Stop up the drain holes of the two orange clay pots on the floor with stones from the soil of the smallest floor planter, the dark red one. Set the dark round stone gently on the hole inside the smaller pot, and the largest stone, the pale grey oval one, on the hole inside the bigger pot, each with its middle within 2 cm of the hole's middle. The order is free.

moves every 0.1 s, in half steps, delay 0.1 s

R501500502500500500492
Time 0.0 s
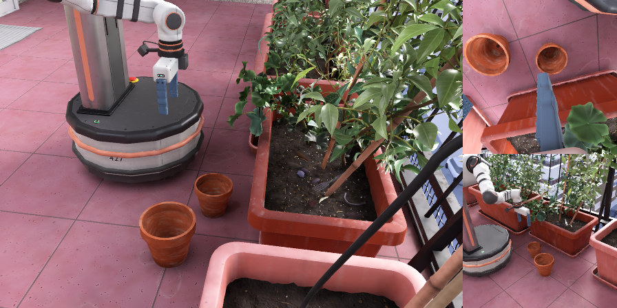C533 R461625506500600500512500599096e398549494

R510498497501508502500
R526496491505522504474
R544494482512540506500
R562490473519558508478
R573482464523570510500
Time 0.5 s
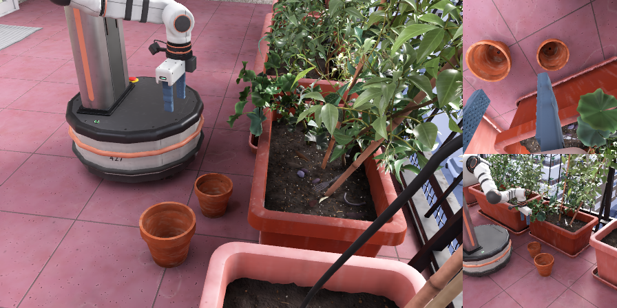C533 R470624502497599510541492591055e406551491

R576478462527574509486
R574474461530576507500
R571472461532574506500
R570472459532574506500
R567474459535574506500
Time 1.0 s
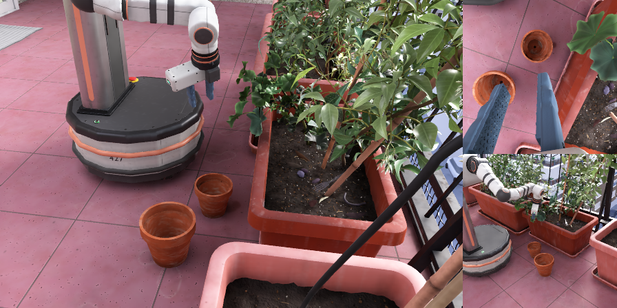C533 R490617491507592538590478537041e422553489

R563474457538572504500
R563472457538572504500
R560472457540570502500
R558474458541570501500
R556474457541568501500
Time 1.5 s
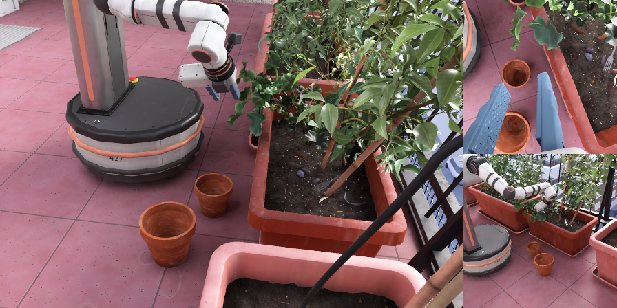C533 R508609479537574556591482463041e433553489

R552476460540562502500
R541482468534550502500
R529488478526534501500
R516492488513520500500
R505496496
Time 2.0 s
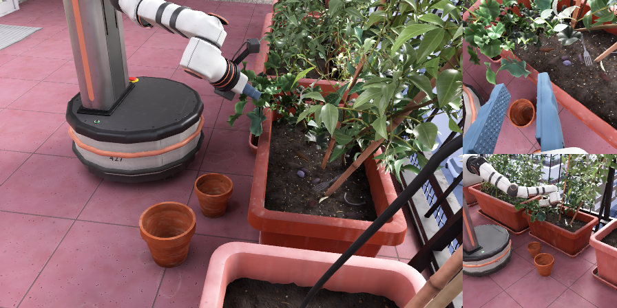C533 R518605471559559555568500427041e440552490

R498498501500500500500
hold
hold
R498500501
hold
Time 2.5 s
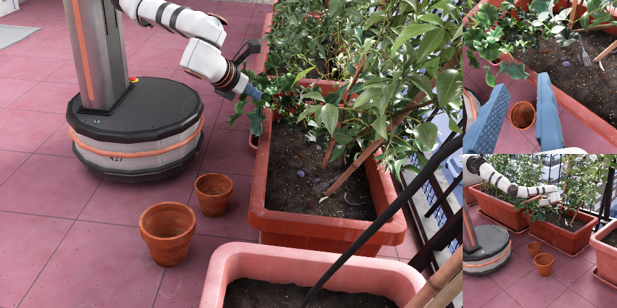C533 R518605471559559555568500426041e441552490

hold
R500496503
Re489506496
Re487512493
Re484514489
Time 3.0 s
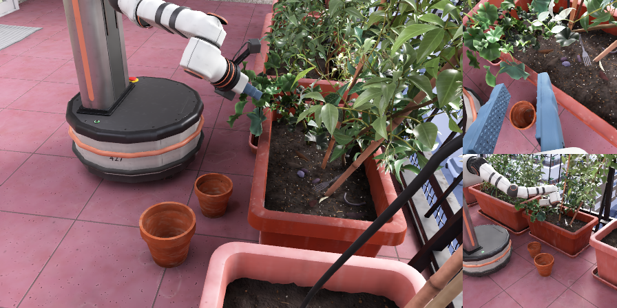C533 R518605471559559555568500426041e439554489

R500496500e484516489
Re483518488
Re483518488
Re485516487
Re485518487
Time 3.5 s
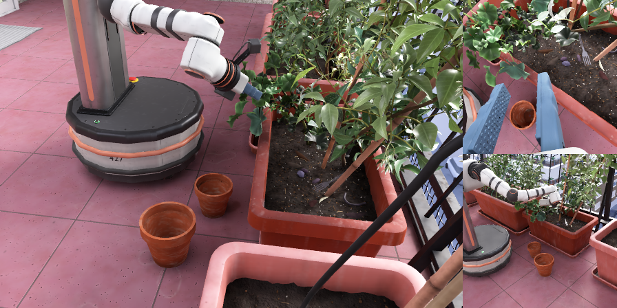C533 R518605471559559555568500426041e434558486

Re485518487
Re487516487
Re488514491
Re491514492
R498500501e491512492
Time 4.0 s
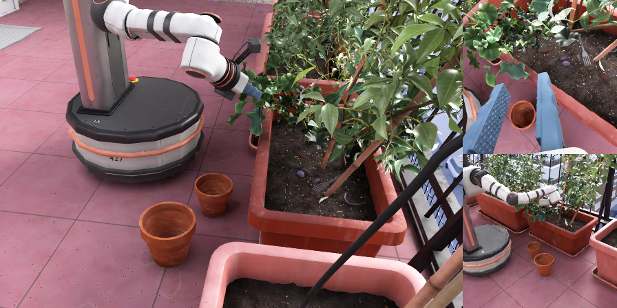C533 R518605471559559555568500426041e431563482

Re492510493
Re496508495
R501500502
hold
hold
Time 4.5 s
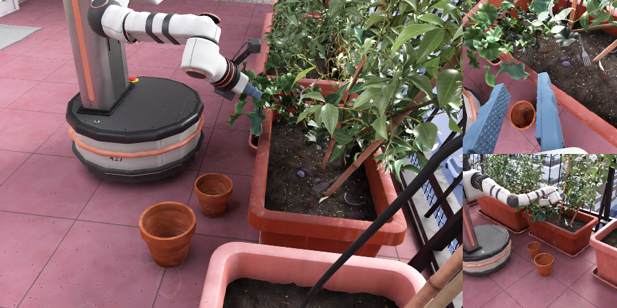C533 R518605471559559555568500427041e430564481

hold
hold
R498504501
R498514501e497512500
R498528501e497526500
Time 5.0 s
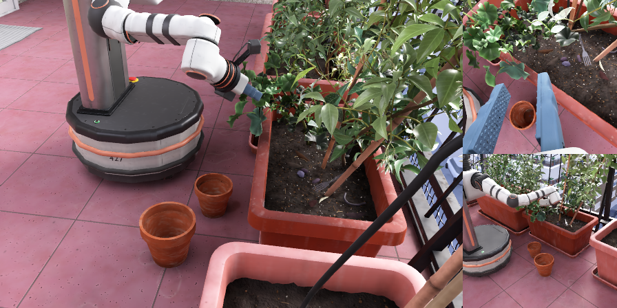C533 R518606471559559555568500426041e430566481

R500538500e500538500
R501546502e501546502
R501546502e501546502
R500542500e500542500
R498542501e500542500
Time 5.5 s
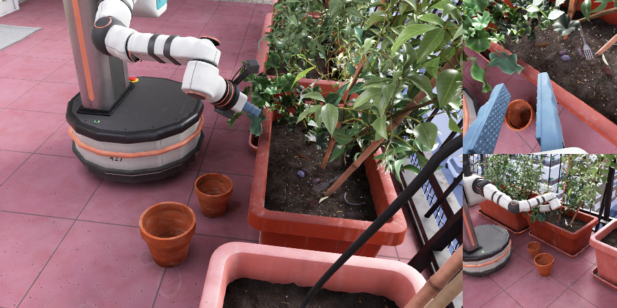C533 R518618471560559555568500426041e430577482

R498542501e500542500
R500540500e500542500
R501538502e500542500
R500538503e499540498
R498540501e499540498
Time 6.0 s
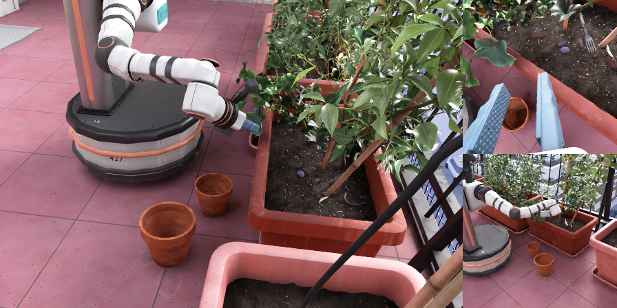C533 R518630471559559555568500427041e430589482

R500542500e500542500
R500538500e500540500
R500538500e500540500
R500536503e499538498
R500530503e496534498
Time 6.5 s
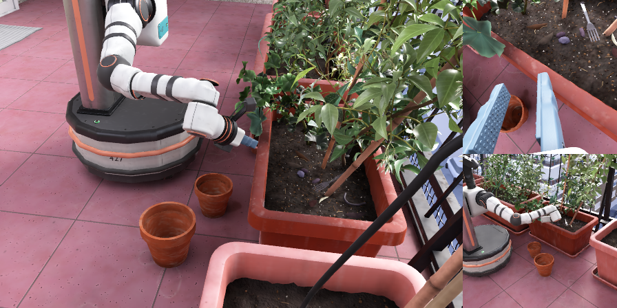C533 R518641471559559555568500427041e430600481

R500518500e498522497
hold
hold
hold
hold
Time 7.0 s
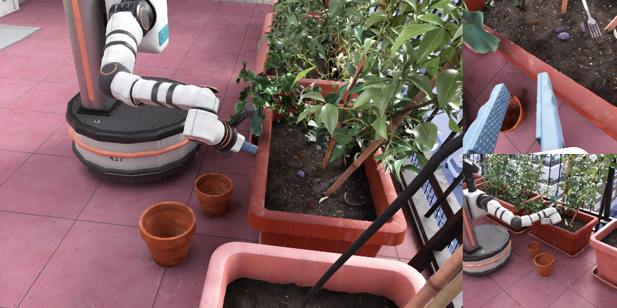C533 R518643471560559555568500426041e430603481

hold
R517504499500508503500
R536510495502514506500
R555514493503522510500
R570518492501528514500
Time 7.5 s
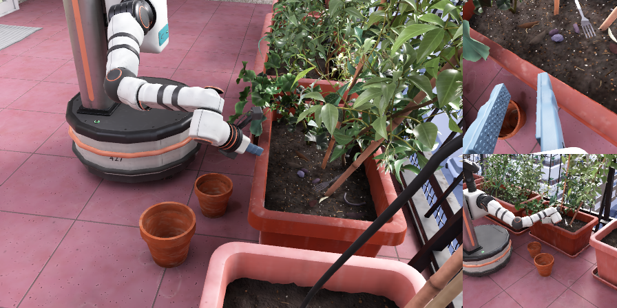C533 R525645470562561550560504420041e436609484

R572520492498530517500
R568522493496530518500
R561530494492530519500
R555538496487528520500
R546544498483524521500
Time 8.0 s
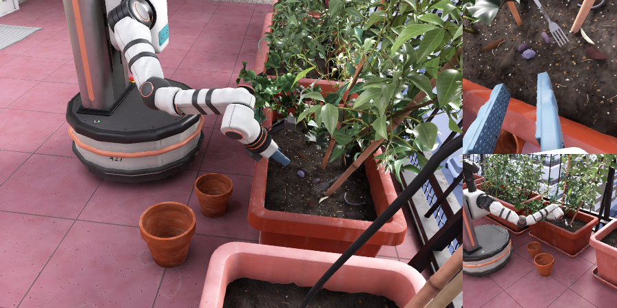C533 R542653468561573530536509407041e456617496

R540544500480522520500
R528536501482518516500
R520528500486514511500
R510516500492508506500
R504504502497504502500
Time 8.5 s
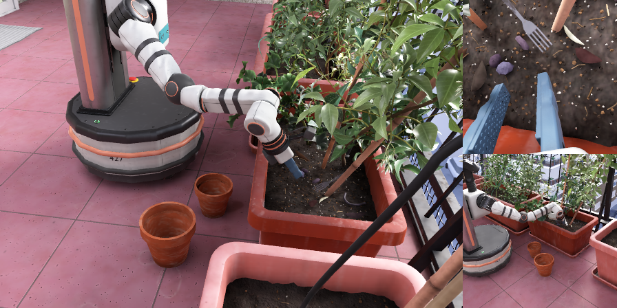C533 R550662468554584512522500402041e467617505

hold
hold
hold
hold
R498498501
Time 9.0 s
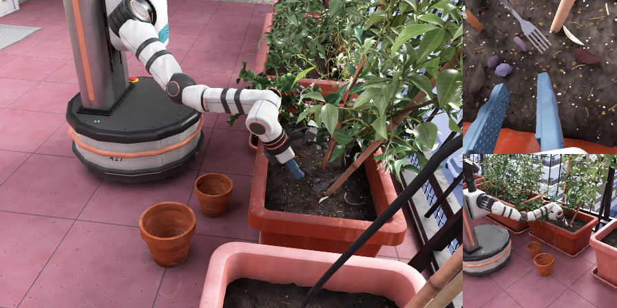C533 R550662469553584512521500402041e467617505

R498496501
hold
hold
hold
R509506508502506499500
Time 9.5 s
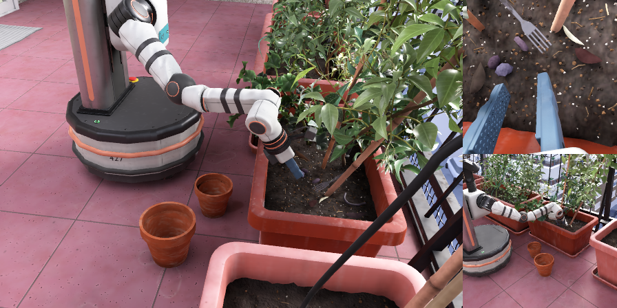C533 R550662469553584512521500402041e467617505

R519516518506510498500
R523522527504508499500
R524522535
R517518535497498500500
R509516531497494500500
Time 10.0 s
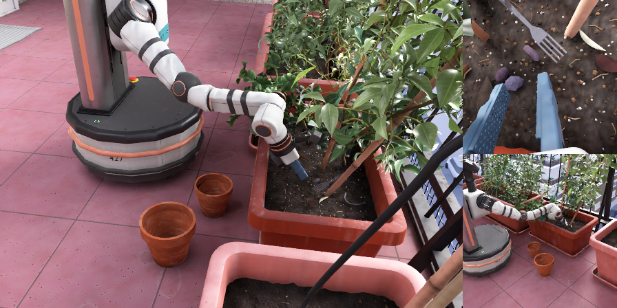C533 R555668476554583511517502401041e470619511

R505514526496492501500
R504512522496492501500
R505514514
R505518504
hold
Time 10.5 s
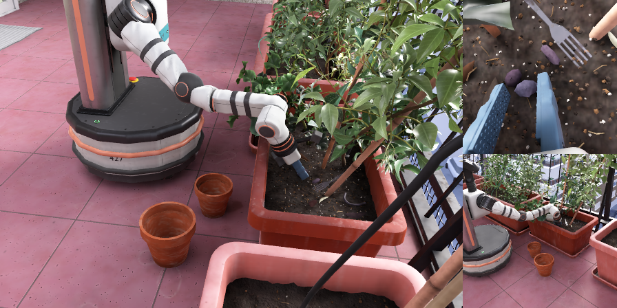C533 R557672480553584512522500402042e472619513

R500504500500500500485
hold
hold
hold
R498502501500500500490
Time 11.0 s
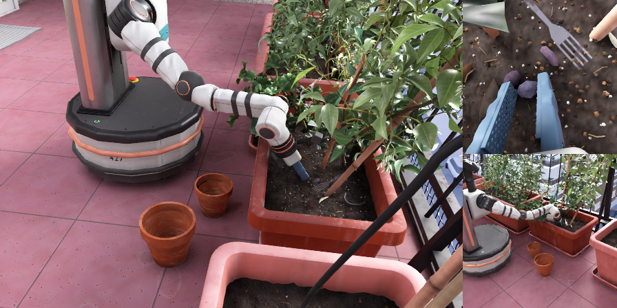C533 R557672480553584512522500402032e472619513

R495492496500502500490
R491478492500504500490
R490470477503508498500
R492474466506510498500
R484472459504504499500
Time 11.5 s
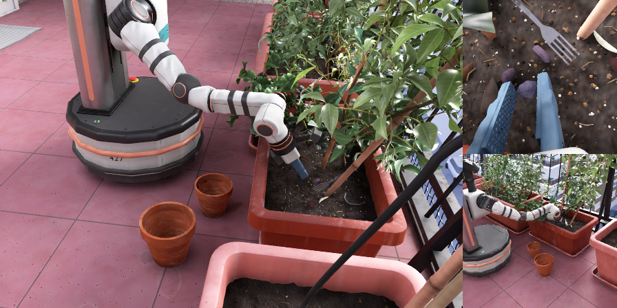C533 R555667476555583511517502401032e470619510

R474470459498498501500
R474474469496492501500
R477482483494492502500
R486490491496494501500
hold
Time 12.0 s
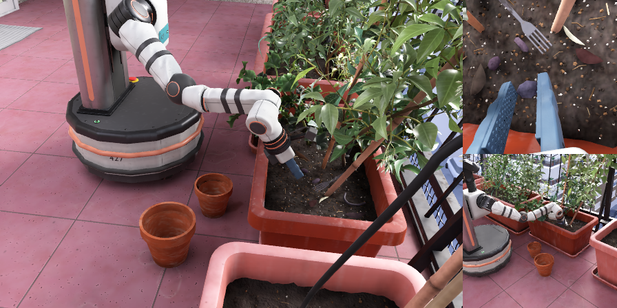C533 R549662468553584511521500402032e467618505

hold
hold
R487484500506496501500
R473468498512492499500
R454450495516486498500
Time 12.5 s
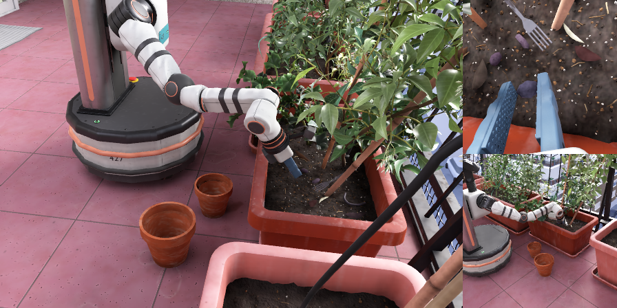C533 R547659468553583517524504403032e465617502

R435442494519480498500
R417448493514472502500
R408462495506468505500
R410478494499468508500
R416494492491468512500
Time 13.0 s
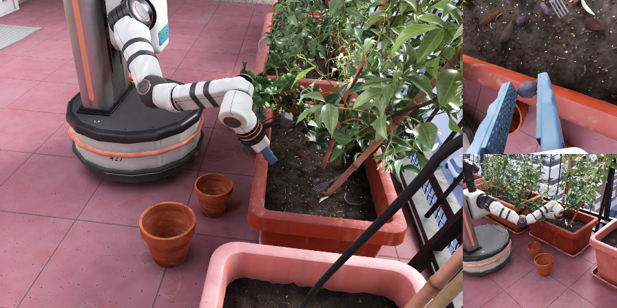C533 R525648466544583535547512412032e448613489

R421510492487468513500
R427524493485470514500
R430534494485472517500
R430542494485472517500
R432548494485470517500
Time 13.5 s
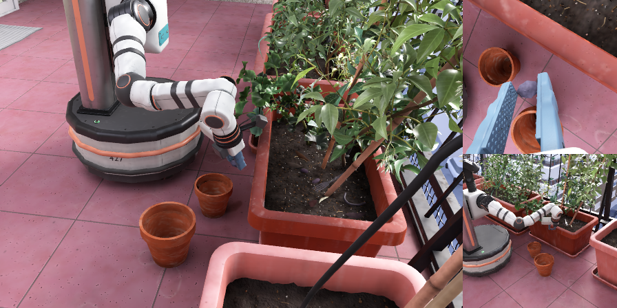C533 R506655464523592533568509427032e436610485

R432550494488470517500
R431552492488470517500
R431552492487470515500
R431554495488470514500
R430554494489470516500
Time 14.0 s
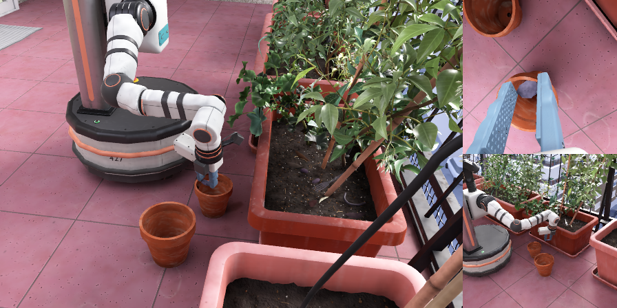C533 R487670462501597525585512449032e428610484

R430552494489470516500
R430554494491470514500
R430552494491470514500
R434548495493472513500
R449536496494478509500
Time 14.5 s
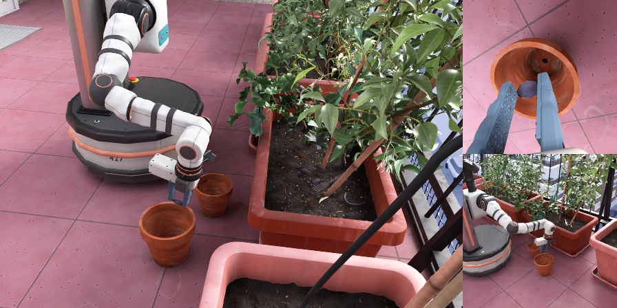C533 R468685460483597515594521473032e421612485

R466524498495486506500
R482510499
R494502499498498501500
hold
hold
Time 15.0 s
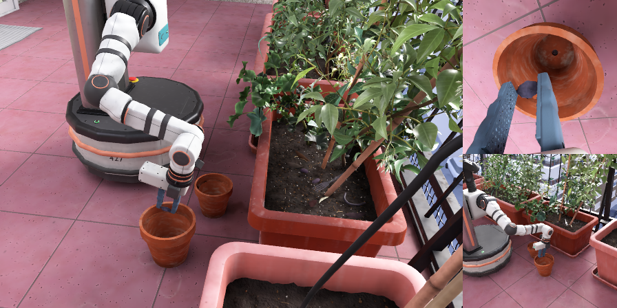C533 R464688459479597511595523479032e419612485

hold
R500518500
R502538499500496500500
R502556496500492500500
R502568496499488498500
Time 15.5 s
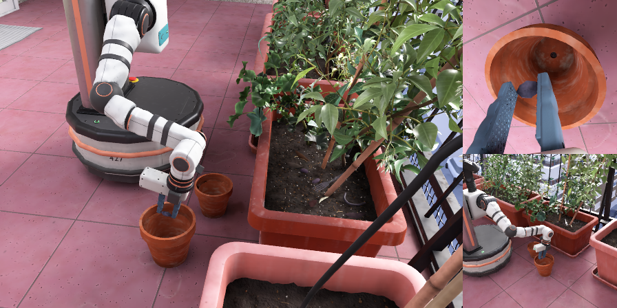C533 R464696459479597512596523482032e422621491

R502574499497490500500
R502572499497494500500
R500562500
R500550500
R500538500
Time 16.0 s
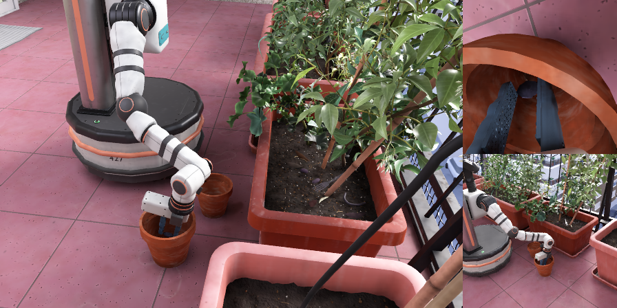C533 R464714458479597510597522487032e436631501

R501528502498500501500
R500522500
R500516500
R501508502
R500502503498500501510
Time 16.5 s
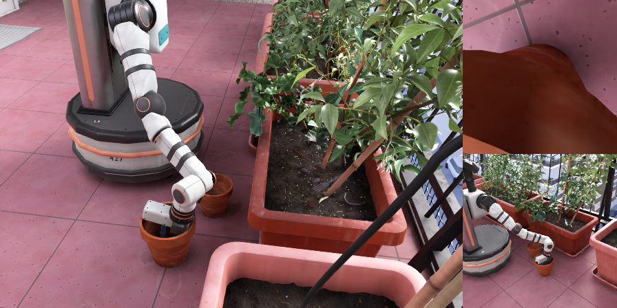C533 R464719458479597510597522487032e446631503

R500500503500500500509
hold
hold
hold
hold
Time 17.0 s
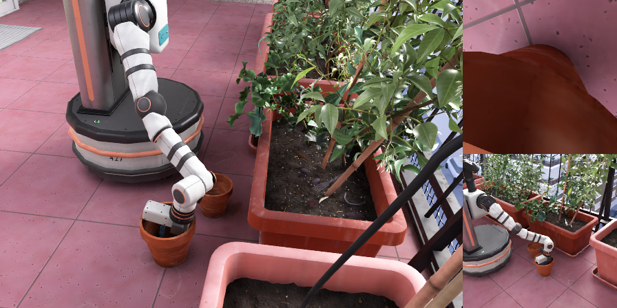C533 R464719458479597510597522488041e446631503

hold
hold
R500482500
R500460500
R500444500
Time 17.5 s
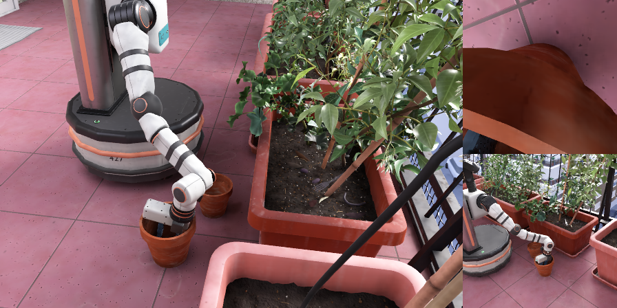C533 R464715458479597510597522487041e438632502

R500434500
R498424501
R498416501
R500414500
R507414502502502499497
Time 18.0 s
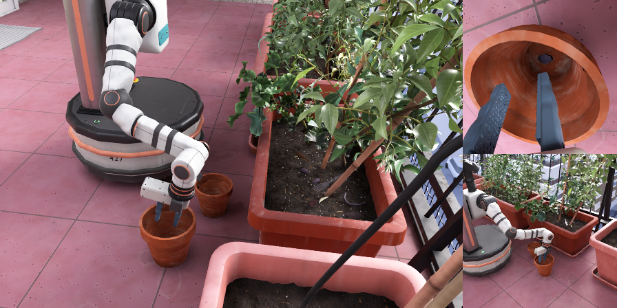C533 R464695458479597509597522487041e422621491

R528414507505512496500
R549416508510520493496
R564426509513526487500
R569434511513528485500
R569440511513530485500
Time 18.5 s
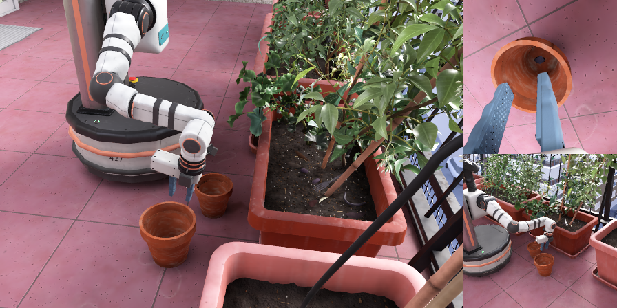C533 R478674460490598520594516471037e424609483

R570446509513530485497
R570450509515528483500
R567450509514528482500
R567452509515528483500
R567452509515526483500
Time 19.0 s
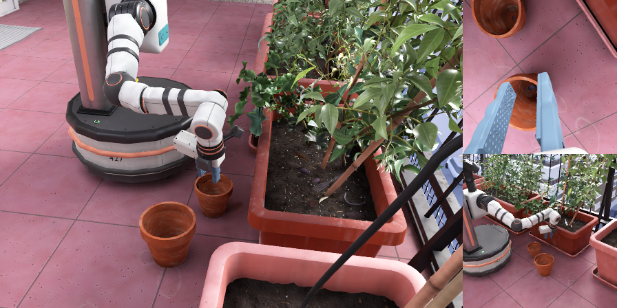C533 R496660463511594533584508447034e434610484

R569454511515526483500
R569456511515528483500
R570462509518528484500
R570470509519526485500
R570480512517526487500
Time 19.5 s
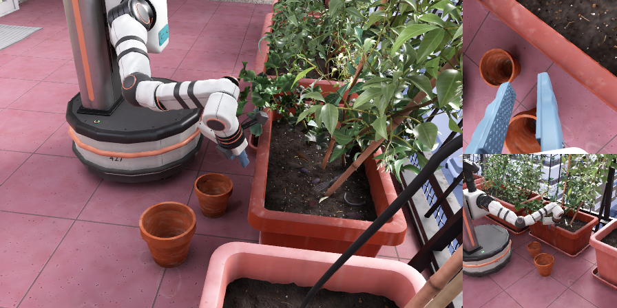C533 R515649465533584542569508428034e446611487

R574488514517528487500
R578498513516528488500
R584510514513528490500
R588526516504528492500
R588542516495524494500
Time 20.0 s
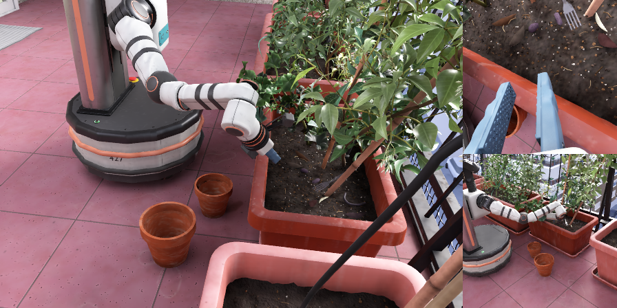C533 R538651469552575541550513414034e460612495

R578554516486518495500
R565556516482514496500
R547546512483510498500
R530532507487506500500
R514516502
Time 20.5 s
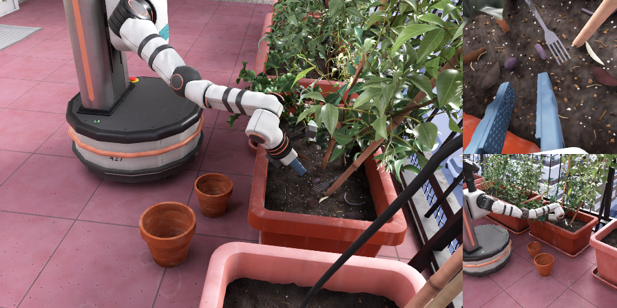C533 R554663473558577526540501408034e472610505

R503504500496502501500
hold
R497500500
hold
hold
